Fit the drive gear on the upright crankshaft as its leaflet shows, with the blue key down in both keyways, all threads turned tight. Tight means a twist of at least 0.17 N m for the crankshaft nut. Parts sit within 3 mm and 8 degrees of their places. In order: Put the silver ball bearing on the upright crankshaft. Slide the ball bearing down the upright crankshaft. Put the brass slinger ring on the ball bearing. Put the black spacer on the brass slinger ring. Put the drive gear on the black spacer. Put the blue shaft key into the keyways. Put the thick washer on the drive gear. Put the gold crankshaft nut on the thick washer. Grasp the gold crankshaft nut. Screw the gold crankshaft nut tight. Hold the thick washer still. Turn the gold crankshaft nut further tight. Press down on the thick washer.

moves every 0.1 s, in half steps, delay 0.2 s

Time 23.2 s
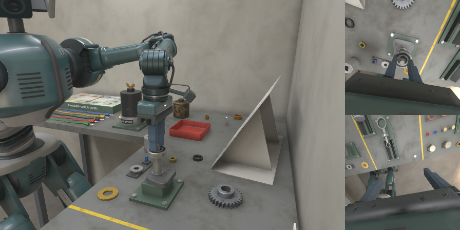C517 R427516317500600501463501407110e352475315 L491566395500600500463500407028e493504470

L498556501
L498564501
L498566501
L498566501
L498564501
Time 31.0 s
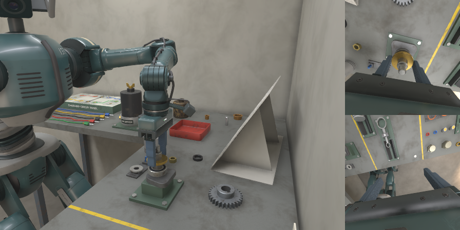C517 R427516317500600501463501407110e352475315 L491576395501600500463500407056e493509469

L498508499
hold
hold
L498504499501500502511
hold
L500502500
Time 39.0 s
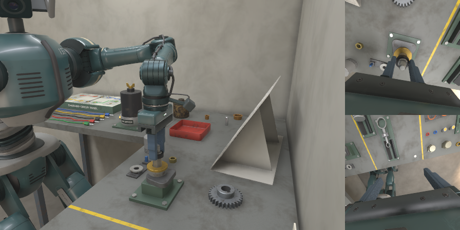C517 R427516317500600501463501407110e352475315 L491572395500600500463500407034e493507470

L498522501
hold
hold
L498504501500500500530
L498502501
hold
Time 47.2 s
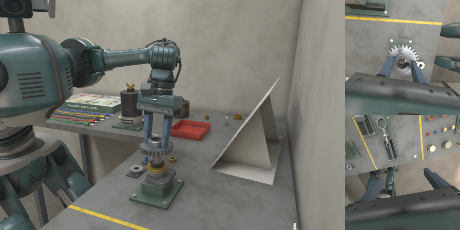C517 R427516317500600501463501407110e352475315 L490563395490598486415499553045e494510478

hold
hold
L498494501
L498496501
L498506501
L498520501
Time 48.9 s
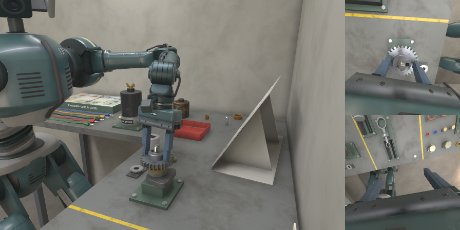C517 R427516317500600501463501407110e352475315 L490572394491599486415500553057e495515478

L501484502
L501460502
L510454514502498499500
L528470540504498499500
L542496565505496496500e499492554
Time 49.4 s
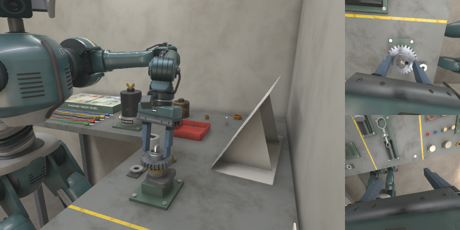C517 R427516317500600501463501407110e352475315 L490568395491599485415500553057e494513478

L544522581507496496500e497498563
L531542587507494496500
L511550590509494495500
L488552589509494495500
L466552583509496495500
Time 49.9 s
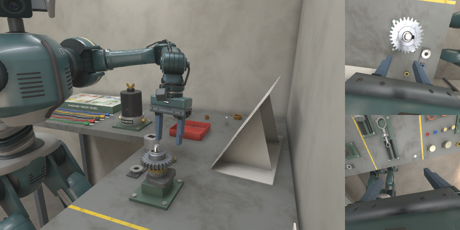C517 R427516317500600501463501407110e352475315 L499569411494599490414500550057e494512491

L443550570507496496500
L425544557507494496500e488510537
L425534544508494498500e492506523
L437526533508496498500e496506509
L458518520e499504502
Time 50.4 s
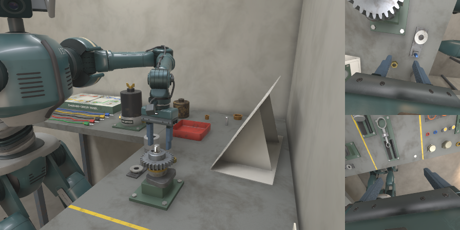C517 R427516317500600501463501407110e352475315 L488582431499600497411500546057e490516507

L479510508
L496504501
L500502500
hold
hold
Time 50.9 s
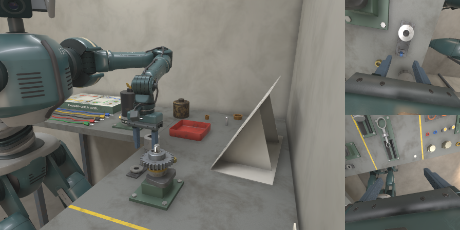C517 R427516317500600501463501407110e352475315 L479586436500600500410500544057e490517509

L505514496500500500468
L509530495
L508536498
L502532499
L499520498
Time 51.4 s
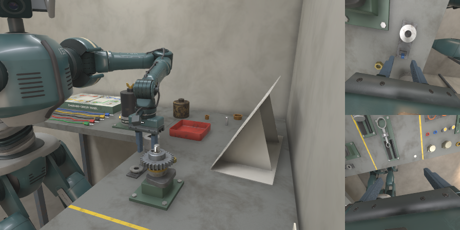C517 R427516317500600501463501407110e352475315 L480590435500600500410500544040e490519508

hold
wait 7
L501500502500500500475
hold
hold
L498500501
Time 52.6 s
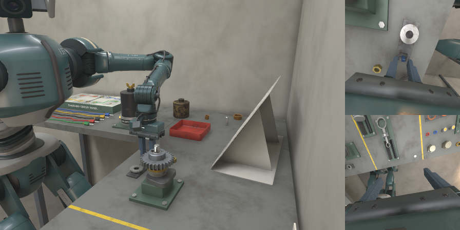C517 R427516317500600501463501407110e352475315 L480594435500600500410500544025e490521507

hold
hold
hold
hold
hold
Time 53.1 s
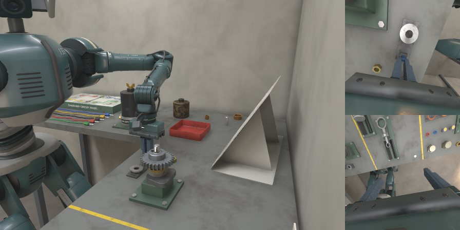C517 R427516317500600501463501407110e352475315 L480594435500600500410500544007e490521508

hold
L500486500
L501458498500498500500
L503428489500478500500
L507408473502446499500
L509398460502420499500e509450466
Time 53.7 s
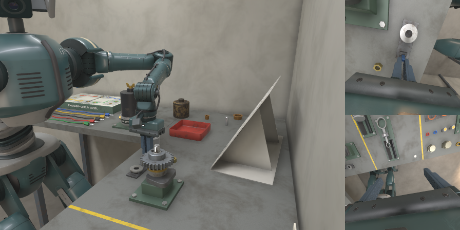C517 R427516317500600501463501407110e352475315 L480590435500600500410500544007e490519508

L509396452502406499500e509440458
L510408441500400500500e508446448
L513432423500396500500e509460424
L517458406500398500500e509470408
L518474395502400499500e504472397
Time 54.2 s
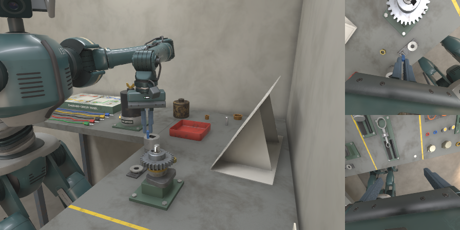C517 R427516317500600501463501407110e352475315 L482565425500600500403500476007e492507499

L517482399500408500500
L514484417499424498500
L511486443499448498500
L507494473499476498500
L502502493
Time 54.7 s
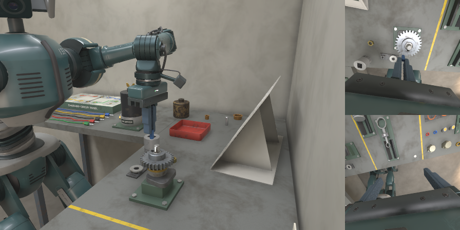C517 R427516317500600501463501407110e352475315 L486557400499600501453500412007e492500475

L501504502498500501500
hold
L500500500
hold
hold
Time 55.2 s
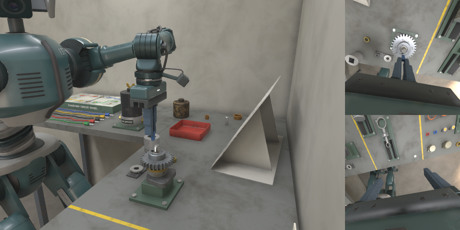C517 R427516317500600501463501407110e352475315 L486556397500600500463500407007e492500472

hold
L501518502
L501534502
L501538502
L498530501
L500524500
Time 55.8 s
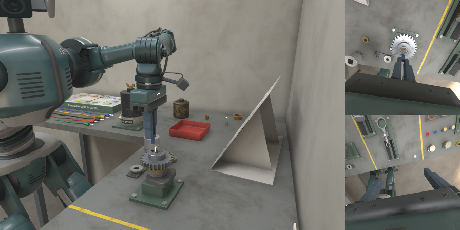C517 R427516317500600501463501407110e352475315 L486560397500600500463500407007e492502472

L500518500
hold
L500508500
hold
hold
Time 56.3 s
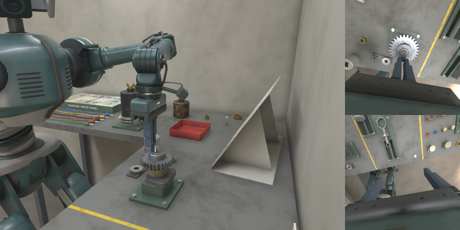C517 R427516317500600501463501407110e352475315 L486565397500600500463500407007e493505472

L500506500
L500512500
L500516500
L500514500e499498498
L500510500
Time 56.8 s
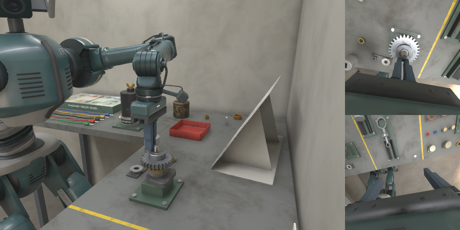C517 R427516317500600501463501407110e352475315 L486567397500600500463500407007e493506472

hold
hold
L502502499500500500540
L502502499500500500540
L500502500500500500540
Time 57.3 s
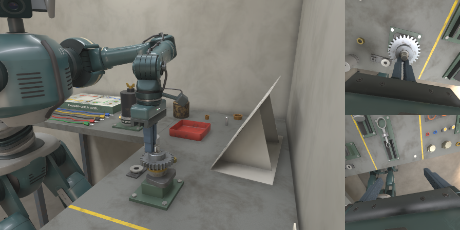C517 R427516317500600501463501407110e352475315 L486568397500600500463500407007e493505471

L501502502500500500540
L501502502
hold
hold
hold
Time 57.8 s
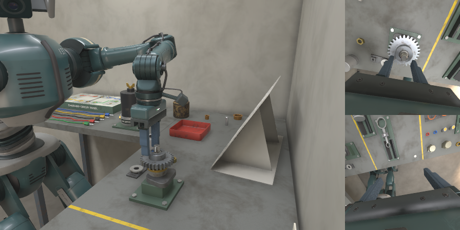C517 R427516317500600501463501407110e352475315 L486569397500600500463500407051e493505471

hold
hold
L500486500
L499462502
L489452520
L469462553
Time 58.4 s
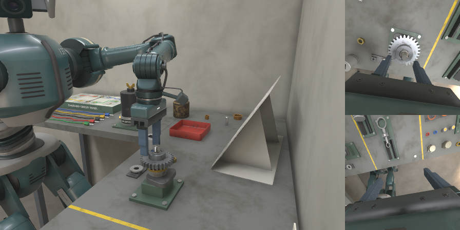C517 R427516317500600501463501407110e352475315 L486567397500600500463500407059e493505472

L457484575
L455510582
L463542567
L473574545e504526534
L482592530
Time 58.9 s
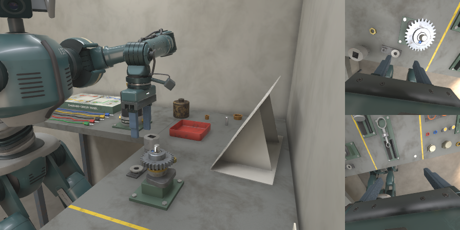C517 R427516317500600501463501407110e352475315 L478562412501600499463500407059e493501484

L484598525
L485588521
L489568518
L495544510
L497522505
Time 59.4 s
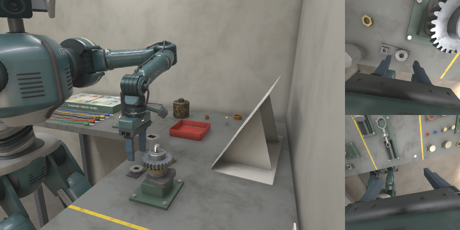C517 R427516317500600501463501407110e352475315 L473585419500600500463500407059e494512489

hold
hold
L500500500
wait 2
L498514499
L497526497
L497532497
